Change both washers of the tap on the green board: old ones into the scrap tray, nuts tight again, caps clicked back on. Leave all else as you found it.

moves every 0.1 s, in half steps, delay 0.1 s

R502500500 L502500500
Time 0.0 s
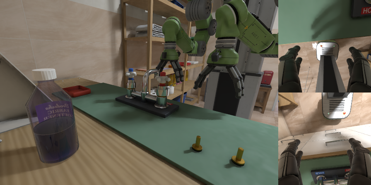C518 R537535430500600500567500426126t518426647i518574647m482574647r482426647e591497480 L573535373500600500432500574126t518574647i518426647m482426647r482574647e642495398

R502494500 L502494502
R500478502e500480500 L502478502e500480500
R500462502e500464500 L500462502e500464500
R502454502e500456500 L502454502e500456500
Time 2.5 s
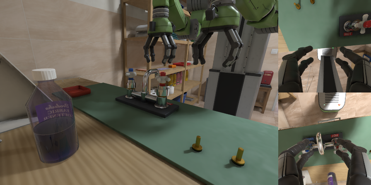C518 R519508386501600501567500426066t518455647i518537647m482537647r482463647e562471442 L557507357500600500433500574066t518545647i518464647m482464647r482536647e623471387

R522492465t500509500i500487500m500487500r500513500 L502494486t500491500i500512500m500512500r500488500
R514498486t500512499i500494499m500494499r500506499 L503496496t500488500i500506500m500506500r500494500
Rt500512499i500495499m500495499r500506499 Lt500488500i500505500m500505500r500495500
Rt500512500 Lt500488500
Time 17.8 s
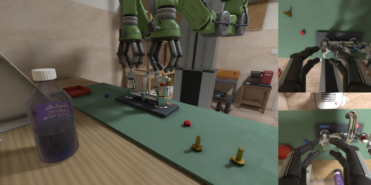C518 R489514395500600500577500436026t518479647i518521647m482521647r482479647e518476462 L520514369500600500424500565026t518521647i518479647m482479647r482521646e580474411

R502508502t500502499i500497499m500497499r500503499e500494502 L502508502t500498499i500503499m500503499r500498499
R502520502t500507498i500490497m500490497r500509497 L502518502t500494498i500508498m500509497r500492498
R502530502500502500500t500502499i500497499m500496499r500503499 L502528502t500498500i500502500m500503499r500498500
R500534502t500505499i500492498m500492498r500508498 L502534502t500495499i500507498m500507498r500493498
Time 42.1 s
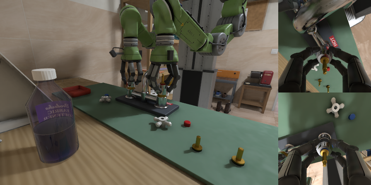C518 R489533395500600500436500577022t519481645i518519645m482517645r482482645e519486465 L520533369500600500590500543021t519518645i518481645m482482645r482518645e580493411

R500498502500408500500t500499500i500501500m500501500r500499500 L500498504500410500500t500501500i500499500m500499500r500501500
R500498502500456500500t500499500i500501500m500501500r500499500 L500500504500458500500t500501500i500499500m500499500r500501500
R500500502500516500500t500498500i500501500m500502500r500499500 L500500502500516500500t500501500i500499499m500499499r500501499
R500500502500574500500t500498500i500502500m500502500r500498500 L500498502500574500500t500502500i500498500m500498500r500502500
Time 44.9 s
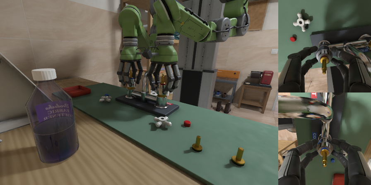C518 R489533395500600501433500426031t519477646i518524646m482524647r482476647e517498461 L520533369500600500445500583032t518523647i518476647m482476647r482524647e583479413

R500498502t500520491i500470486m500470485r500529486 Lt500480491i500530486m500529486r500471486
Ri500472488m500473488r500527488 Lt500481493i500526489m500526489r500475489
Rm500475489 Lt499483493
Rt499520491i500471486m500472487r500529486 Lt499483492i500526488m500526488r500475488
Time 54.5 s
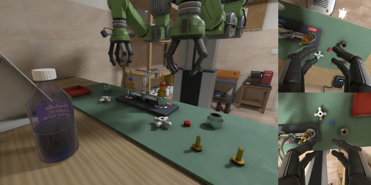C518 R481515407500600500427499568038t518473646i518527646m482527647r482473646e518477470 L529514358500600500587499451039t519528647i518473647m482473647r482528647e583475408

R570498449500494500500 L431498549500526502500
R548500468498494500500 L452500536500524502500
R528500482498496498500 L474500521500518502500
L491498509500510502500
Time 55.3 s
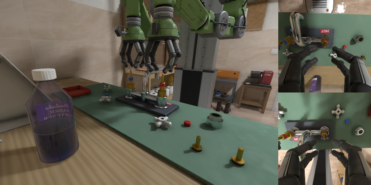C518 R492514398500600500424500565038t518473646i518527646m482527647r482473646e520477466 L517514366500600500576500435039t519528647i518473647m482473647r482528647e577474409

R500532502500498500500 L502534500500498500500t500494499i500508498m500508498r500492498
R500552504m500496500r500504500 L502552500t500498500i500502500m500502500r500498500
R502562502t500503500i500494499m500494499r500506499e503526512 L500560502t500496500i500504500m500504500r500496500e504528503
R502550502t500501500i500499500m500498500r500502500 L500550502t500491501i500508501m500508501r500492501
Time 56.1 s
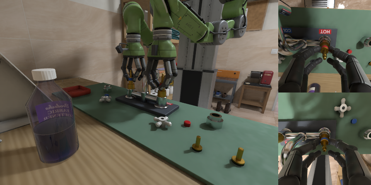C518 R492529399500600500423500564017t518484647i518517647m482515647r482485647e521485468 L517529366500600500577500436017t519516647i518483647m482486646r482514646e578482410

Rt500505498i500493497m500494498r500505498 Lt500481491i500528486m500525487r500476487
Rt500513494i500481492m500484493r500515493 Li500526487m500517491r500483491
Rt500521490i500472486m500475486r500524487 L502498502t500483492i500524489m500514493r500486493
Rt500523489i500470484m500477486r500522487 Lt500489496i500515495m500506498r500494498
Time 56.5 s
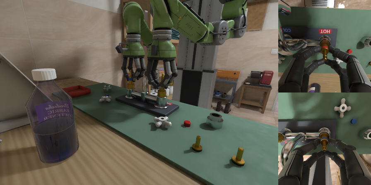C518 R492529399500600500423500564014t518485647i518515647m482505644r482494644e521485468 L517530366500600500577500436014t519515646i518485645m482495642r482506642e579482410

Ri500470484m500479488r500521488 Lt500491497i500511496m500502500r500498500
R500496500 L502494502i500512496
R500486500 L502484502r500497499
R500470502 L500470502
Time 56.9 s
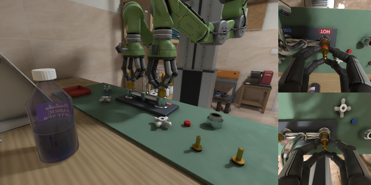C518 R492528398500600500423500564013t518486646i518515647m482505643r482495643e521484468 L517528366500600500577500436015t519515646i518484646m482494643r482507643e579482410

R502450502 L500452502
R500438504 L504438500i500514495m500505498r500495498
R490452513 L515452492t500488495i500517493m500508496r500492496
R475476525 L530476480t500486494i500520491m500511495r500489495
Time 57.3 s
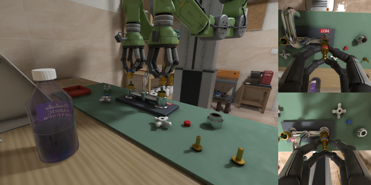C518 R491518399500600500423500564013t518486646i518515647m482505643r482495643e520478467 L518518365499600500577500436015t519515646i518485646m482494643r482507643e578476409

R454498540e490508515 L548500462t500484493i500523489m500513493r500487493e505492495
R440516552 L562518448t500482492i500525488m500515492r500485492
R438538556 L566536448t500480491i500528486m500517490r500482490
R444554551 L561554452
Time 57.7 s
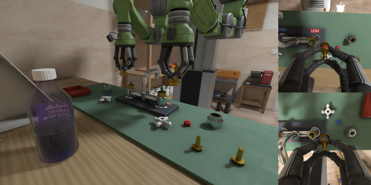C518 R479521409501600500423500564013t518486646i518515647m482505643r482495643e518481472 L530521354499600500577501436014t519514646i518485646m482495643r482506643e584477407

R458574539 L544574466
R473584525 L528584479
R487578512 L515578490
R497566504 L506566497
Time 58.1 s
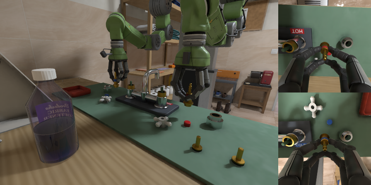C518 R472538415501600501423500564013t518486646i518515647m482505643r482495643e518490475 L537539349500600500577500436014t519514646i518485646m482495642r482506643e587486407

R502544502 L500546502
R504524502 L500524504
R502510502 L502508504
R502502502
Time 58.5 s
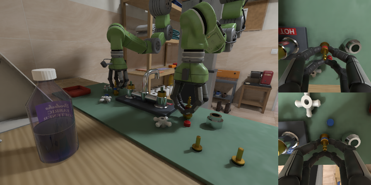C518 R472545415500600500423500564013t518486646i518515647m482505643r482495643e518493476 L537546349500600500577500436014t519514646i518485646m482495642r482506643e587489407

hold
hold
hold
hold
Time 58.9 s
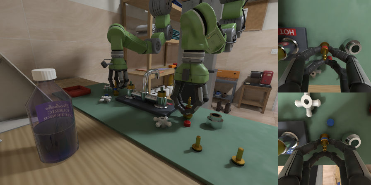C518 R472545415500600500423500564013t518486646i518515647m482505643r482495643e518493476 L537546349500600500577500436014t519514646i518485646m482495642r482506643e587490407

R500500502500502500500t500511496i500483494m500489495r500511495 L500500502500502500500t500490496i500515494m500509496r500491496
Rt500499500i500499500m500499500r500501500 Lt500499500i500501500m500501500r500499500
R502500502500502500500i500501500m500501500r500499500 L500500502500502500500t500501500i500499500m500499500r500501500
Rt500499500i500502500m500501500r500499500 Lt500501500i500499500m500499500r500501500
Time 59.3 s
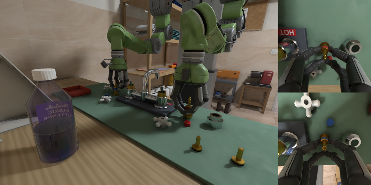C518 R472545415500600500424500565017t518484647i518517647m482506644r482493644e518493476 L537546349500600500576500435017t519516647i518483646m482494643r482507643e587490407

Rt500499499i500502499m500502499r500498499 Lt500502499i500498499m500498499r500502499
R500496502t500498500i500502500r500498500 L502498500t500502500i500498500m500498500r500502500
R500482502t500494500i500505500m500510501r500491501 L502492500t500505500i500495500m500491502r500508502
R500464502t500495500i500503500m500511502r500490502 L502482502t500503501m500489503r500510503
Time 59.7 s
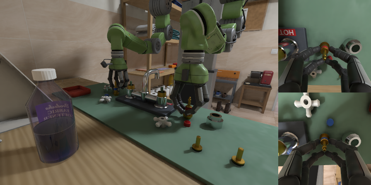C518 R472544415500600500424500565022t518481647i518519647m482509644r482490644e518493476 L537545349500600500576500435022t519519646i518481646m482491643r482510643e587489407

R502436502t500498500m500510503r500490502 L502468504t500502500i500498501m500490503r500509503
R504418498m500506502 L500454502m500493502r500506502
R506430481m500504501r500496501 L500446502r500504501
R509454461 L502444500i500501500
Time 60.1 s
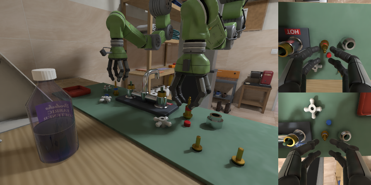C518 R472531414500600500424500566026t518479647i518521647m482519646r482481646e518488475 L537538349500600500576500435026t519521646i518478647m482481646r482519646e587487407

R516476434 L499454494
R521492411 L498470486m500499500
R524498398 L497486472
R528498396 L493494457
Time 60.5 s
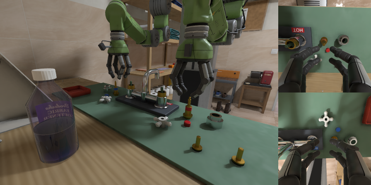C518 R476527395500600501424499565026t518479647i518521647m482521646r482479646e513482460 L536529346500600500576500435026t519521646i518479647m482479646r482521647e585482404

R536498401 L491500445e475478457
R547498410 L489500439
R563498420496498500500 L488500437
R576496428 L488500437
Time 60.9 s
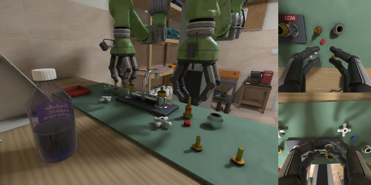C518 R484527377500600501424499565026t518479647i518521647m482521646r482479646e512480448 L534530334500600501576500435026t519521646i518479647m482479646r482521647e581478396

R583498434 L490502435498498500500
R583498440 L488506437
R584500464 L489516441
R586500496 L490526449498500502500
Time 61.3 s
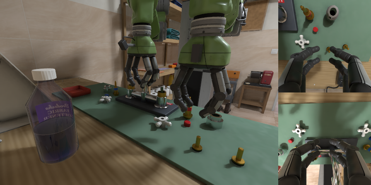C518 R505527362500600501424499565026t518479647i518521647m482521646r482479646e520477437 L531532317501600501576500435026t519521646i518479647m482479646r482521647e574473381

R582498532 L492534465
R575498555 L496536482
R555498554 L498528496
R535498538 L498518502
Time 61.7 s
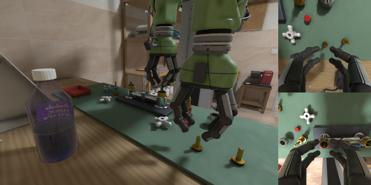C518 R520527369499600499424500565026t518479647i518521647m482521646r482479646e526481444 L530539312500600501576501435026t519521646i518479647m482479646r482521647e572473376

R516500518 L498510502
hold
hold
hold
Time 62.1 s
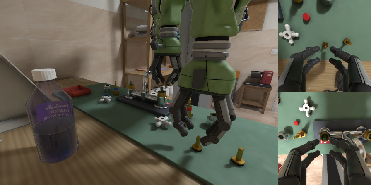C518 R523527372500600500424500565026t518479647i518521647m482521646r482479646e528483448 L530541311500600501576500435026t519521646i518479647m482479646r482521647e572474376

L502498504
hold
R499498508 L501496506
L501496506
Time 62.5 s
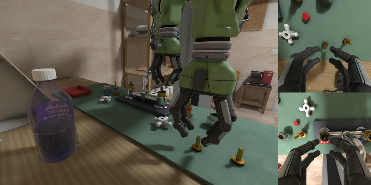C518 R523527373500600500424500565026t518479647i518521647m482521646r482479646e528483448 L530541311500600500576500435026t519521646i518479647m482479646r482521647e572474376

L501498506
hold
hold
R500498504
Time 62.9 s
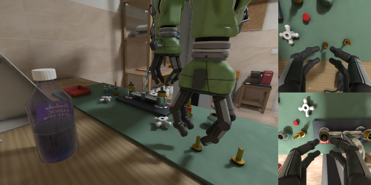C518 R522527373500600500424500565026t518479647i518521647m482521646r482479646e528483448 L530541312500600500576500435026t519521646i518479647m482479646r482521647e572475377

R500506504t500502500i500499500m500499500r500501500 L500504502t500499500i500501500m500501500r500499500e495486495
R500518502t500505498i500493497m500494498r500506498 L498516498t500496499i500507498m500506498r500493498
R500526502t500502500i500497500m500498500r500502500 L498522496t500498500i500503500m500502500r500498500
R500526502t500504500i500496500m500496500r500504500 L500526500t500496500i500505500m500504500r500496500
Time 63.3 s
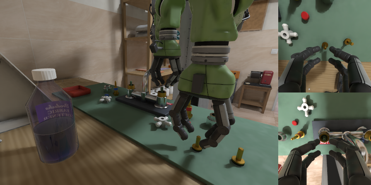C518 R523530373500600500424500565019t518483646i518517645m482518646r482483646e528484448 L530544311500600501576500435019t519518646i518483646m482482646r482517646e571473375

R498516502i500498501m500497501 L500516502t500497501i500503501r500497501
R500506504t500504500i500496500r500504500 L500506504t500496500i500505500m500504500
Rt500504500i500496500m500496500r500504500 Lt500496500i500505500m500504500r500496500
Rt500504500i500496500m500495500r500504500 Lt500495500i500505500m500504501r500495500
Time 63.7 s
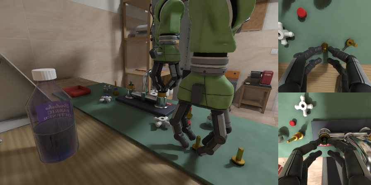C518 R523533372500600500424500565013t518486646i518515646m482515646r482485646e528485448 L529547311500600501576500435012t519515646i518486647m482485646r482515647e571474375

Rt500504500i500496500m500495500r500504500 Lt500496500i500505500m500504500r500495500
Rt500504500i500496500m500495500r500504500 Lt500495500i500505500m500505500r500495500
Rt500499500i500495500m500495500r500504500 Lt499500500i500501499m500505500r500495500
Rt500499500i500501500m500495500r500504500 Lm500505500r500495500
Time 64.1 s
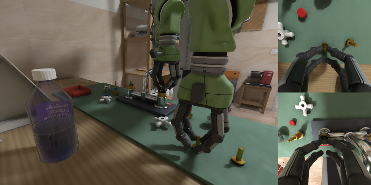C518 R523533373500600500424500565006t518489647i518511647m482509647r482490646e528485448 L530547311500600500576500435006t519511647i518489648m482490647r482508647e571474375

Ri500501500m500495500r500504501 Lm500505500r500496500
Rr500504501 Lt500495498i500507498m500504498r500496498
Rt500504499i500494498m500496498r500504498 Lt500489496i500515495m500512494r500488494
Rt500510496i500484494m500487493r500512493 Li500515494r500488493
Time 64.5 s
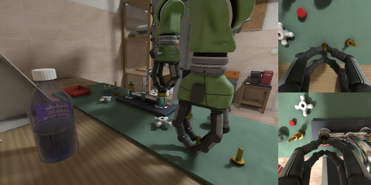C518 R523533373500600500424500565007t518488647i518512647m482506647r482493647e528486448 L530547311500600500576500435005t518511647i518490647m482493646r482506646e571474375

Rt500515493i500477489m500479488r500520488 Lm500511494
Rt500516492i500476488m500478487r500522488 Lt500490495i500515493m500512494r500488494
Lt501489495
R498498500 L498498502r500487494
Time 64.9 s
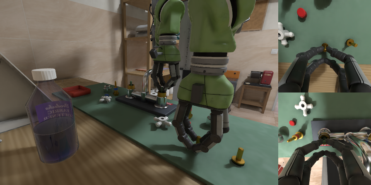C518 R523533373500600500424500565003t518490646i518509646m482504646r482494646e528486449 L530547311500600500576500435004t518510646i518490647m482494646r482505646e571474375

Ri500478489 Li500516493m500513494
Lt500489495
hold
hold
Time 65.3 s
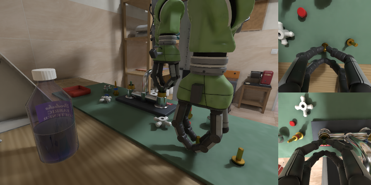C518 R522533372500600500424500565003t518490646i518509646m482504646r482494646e528485448 L529547311500600500576500435004t519510646i518491647m482494646r482505646e571474375

R500484504500502500500 L500494502
R500466502500504500500 L500488502
R496450498500506500500 L500478504
R489446493500506500500 L501468506
